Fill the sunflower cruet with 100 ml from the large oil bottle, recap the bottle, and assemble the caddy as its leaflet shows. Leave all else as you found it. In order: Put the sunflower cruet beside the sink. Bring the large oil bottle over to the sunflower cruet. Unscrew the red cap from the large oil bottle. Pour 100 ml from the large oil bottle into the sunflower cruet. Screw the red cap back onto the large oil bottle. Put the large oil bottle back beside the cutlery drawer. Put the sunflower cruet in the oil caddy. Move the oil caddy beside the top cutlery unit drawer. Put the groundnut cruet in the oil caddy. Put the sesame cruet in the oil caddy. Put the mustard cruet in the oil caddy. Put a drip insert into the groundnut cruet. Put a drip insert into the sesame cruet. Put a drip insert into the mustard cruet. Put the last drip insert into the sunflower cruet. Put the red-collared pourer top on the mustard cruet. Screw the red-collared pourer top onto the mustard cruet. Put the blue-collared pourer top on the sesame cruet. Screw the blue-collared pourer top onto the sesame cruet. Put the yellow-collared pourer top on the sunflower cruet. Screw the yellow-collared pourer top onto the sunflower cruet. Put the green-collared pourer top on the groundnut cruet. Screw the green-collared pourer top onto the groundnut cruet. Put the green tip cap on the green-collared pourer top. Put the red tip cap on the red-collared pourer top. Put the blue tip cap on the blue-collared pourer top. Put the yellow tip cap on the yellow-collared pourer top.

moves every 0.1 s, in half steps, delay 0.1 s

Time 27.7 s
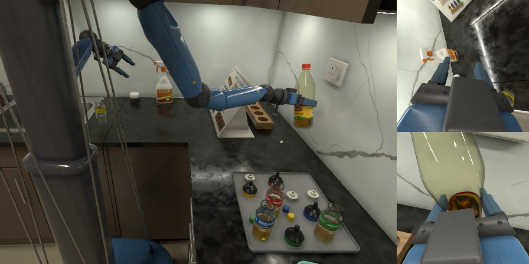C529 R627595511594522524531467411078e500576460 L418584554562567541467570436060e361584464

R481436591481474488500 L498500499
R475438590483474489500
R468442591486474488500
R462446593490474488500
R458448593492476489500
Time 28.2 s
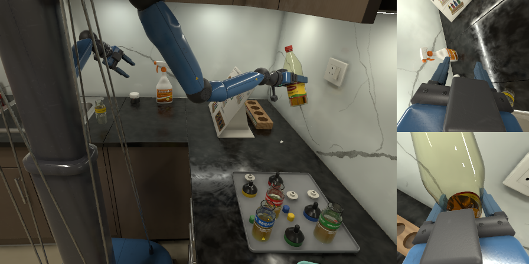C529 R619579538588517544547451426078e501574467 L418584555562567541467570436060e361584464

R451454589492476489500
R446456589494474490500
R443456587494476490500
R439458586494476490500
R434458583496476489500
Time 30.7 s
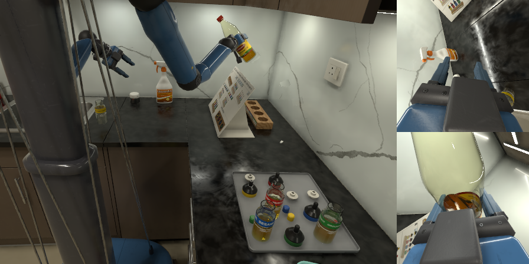C529 R558550604542503591566431472078e491569486 L417584555562567541467570436060e361584464

hold
R455496518502490496500
R410500537500480496500
R393512538499476497500
R393526529497476496500
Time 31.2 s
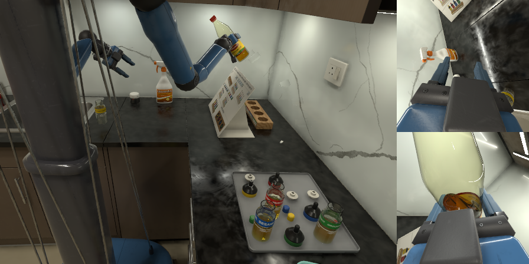C529 R543551610531503595568430480078e487570486 L417584554562567541467570436060e361584464

R397540518496478496500
R402550509495478497500
R405556502495480497500
R408558496495482497500
R408560492495480497500
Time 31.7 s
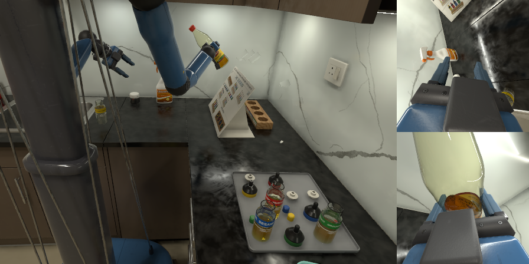C529 R516566613512507599569428497078e479575482 L417584554562567541467570436060e361584464

R408558487495480497500
R408558483495482497500
R408558478495482497500
R408558474495482497500
R410556470497482496500
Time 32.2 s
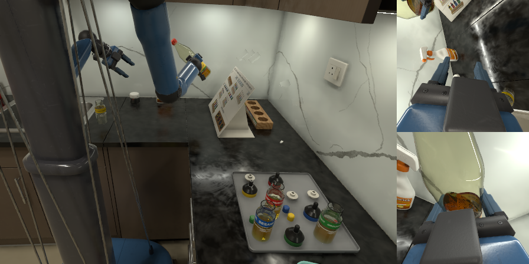C529 R492582609496512599567427512078e473580475 L417584555562567541467570436060e361584464

R412554467497480496500
R413552463496480498500
R413550459498482499500
R414552452499482497500
R417550447499482497500
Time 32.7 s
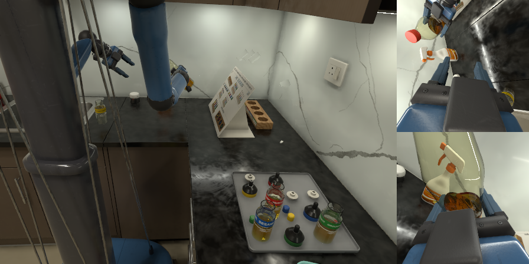C529 R465599598477515596562426527078e466584462 L417584555562567541467570436060e361584464

R421548444498484499500
R429544444498484499500
R441538448501486498500
R453530456501490498500
R464522464501492498500
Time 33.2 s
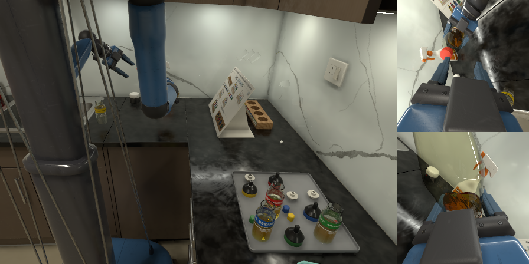C529 R448611584465516592558426535078e463586453 L417584554562567541467570436060e361584464

R477514475501494498500
R484510483501494498500
R488504487
R493502492
hold
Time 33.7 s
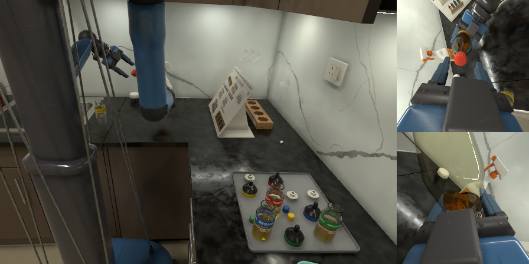C529 R443614579461516591556426538078e462587448 L417584554562567541467570436060e361584464

R499498497
hold
hold
hold
hold
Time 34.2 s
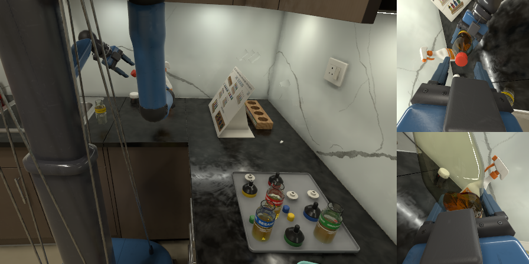C529 R442615579461516591556426538078e462587448 L417584554562567541467570436060e361584464

L501498498
R499496497 L503498499
hold
hold
hold
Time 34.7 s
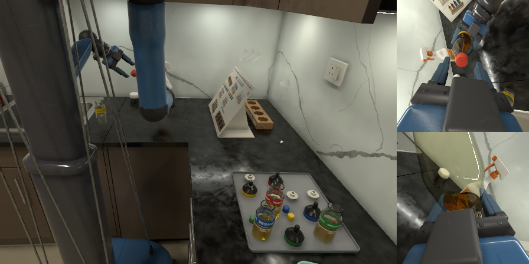C529 R442615579461516591556426538078e462587447 L417583554562567541467570436060e361584464

L504504506
L509508513500500500486
L514512512496502500500
L516516508492502498500
L513514506
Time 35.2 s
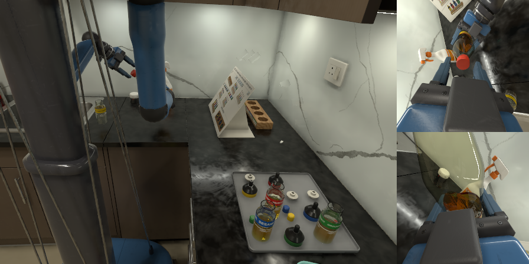C529 R442615579461516591556426538078e462587447 L420586557562568539467568435049e362584466

L509510504498500499481
L506504501
hold
hold
L500500500498498499494
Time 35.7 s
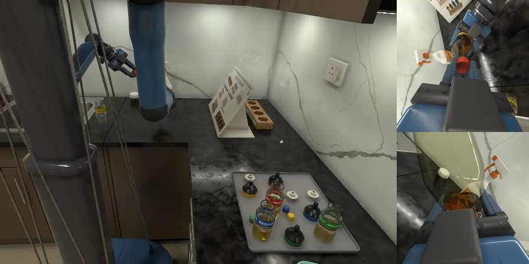C529 R443615579461517591556426538078e462587448 L422588558563568538467567434032e362583468

L500500500492490494500
R498496499504500497500 L500500500481478488500
L501498498471468481500
R501492498 L501498498466462478500
L501498498461456476500
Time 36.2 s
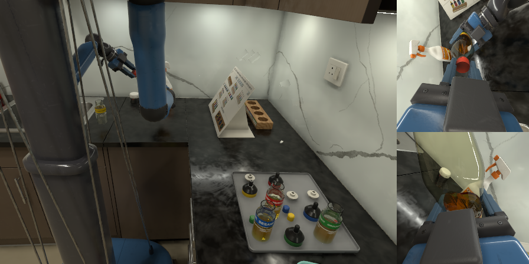C529 R442615579460518590555426539078e462587448 L422588558562568538485558420031e362583467

L500498500462458477500
L498500499476474486500
hold
hold
hold
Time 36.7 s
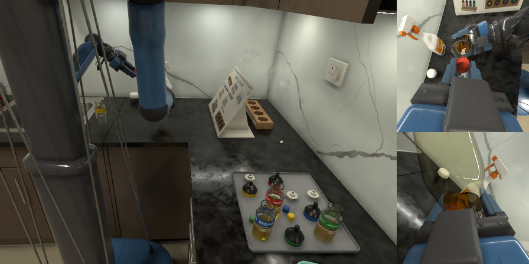C529 R442615579461516591556426537078e462587448 L421588558563568538512540409031e362583467

R499496497501500498507
hold
hold
hold
hold
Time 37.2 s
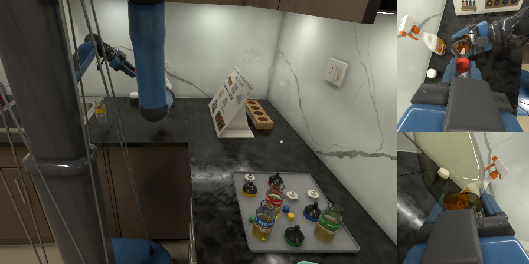C529 R442615579461516591556426537078e462587447 L421588558563568538512540409031e362583467

hold
hold
L501500498471468483500
L499498497443436467500
L499498497435428460500
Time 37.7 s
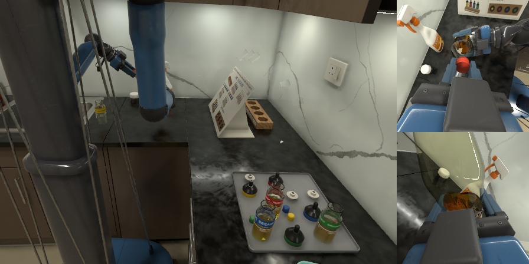C529 R442615579461516590556426538078e462587447 L421588558563568538531523408031e362583467

L498500499433428460500
L498500499431428459500
L498500499431428459500
L498500499432428461500
L498500499432428461500
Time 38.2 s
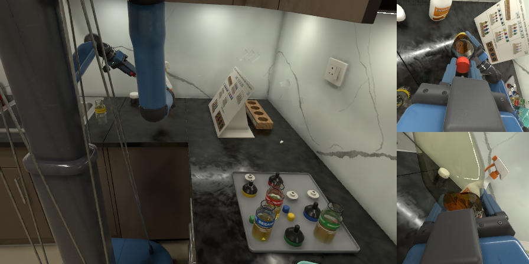C529 R442615579461517591556426538078e462587447 L421588558563568539577452458031e362583467

L499500497433428460500
L499500497433428460500
L499500497431428459500
L499500497431428459500
L499500497431428459500
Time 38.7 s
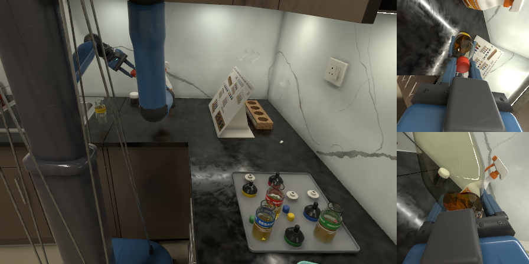C529 R442615579461516591556426537078e462587447 L421588558563567539541429557031e362583467

L501500498436434463512
L501500498460460478500
hold
hold
L501498498500500500500
